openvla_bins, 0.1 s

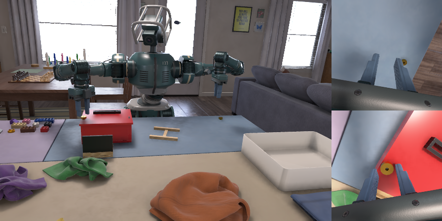R -378 10 1155, -4 95 31, 57 -23 79, 33. L 290 -87 1416, -4 96 29, -20 -29 94, 30. Base. Camera 507, 4 -95 -30

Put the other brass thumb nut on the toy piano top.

128 128 128 128 128 128 77 128 128 128 128 128 128 69 128 128 128
